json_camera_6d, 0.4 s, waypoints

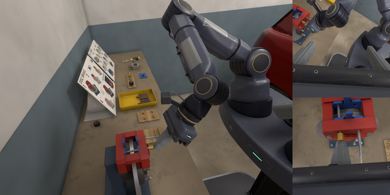R 36 145 494, -57 73 37, -17 -55 82, 0. L 240 -13 239, -21 12 97, 81 -53 24, 110. Base. Camera 1400, -7 -83 -56
{"right": {"position": [0.036, 0.145, 0.494], "rotation": [-0.803, -0.402, -0.440, -0.173, -0.549, 0.818], "gripper": 0.000}, "left": {"position": [0.240, -0.013, 0.239], "rotation": [-0.541, -0.841, -0.012, 0.815, -0.527, 0.240], "gripper": 0.110}, "base": [0.000, 0.000, 0.000]}

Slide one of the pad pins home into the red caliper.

{"right": {"position": [0.026, 0.147, 0.493], "rotation": [-0.797, -0.412, -0.441, -0.170, -0.549, 0.818], "gripper": 0.000}, "left": {"position": [0.241, -0.013, 0.239], "rotation": [-0.541, -0.841, -0.012, 0.815, -0.527, 0.241], "gripper": 0.110}, "base": [0.000, 0.000, 0.000]}
